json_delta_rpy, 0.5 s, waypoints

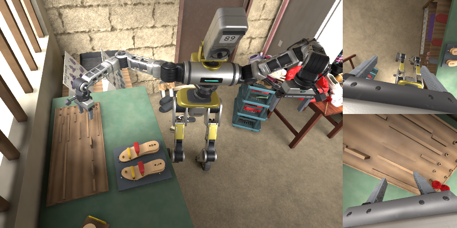R 143 -689 887, 5 -9 -99, -58 -81 4, 68. L 412 231 1230, 0 0 -100, 0 -100 0, 110. Base. Camera 983 -289 1787, -69 7 -72, 4 100 6

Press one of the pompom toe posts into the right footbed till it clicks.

{"right": {"position": {"x": -119.6, "y": -47.3, "z": -17.6}, "rotation": {"roll": 5.8, "pitch": 4.6, "yaw": 9.6}}}
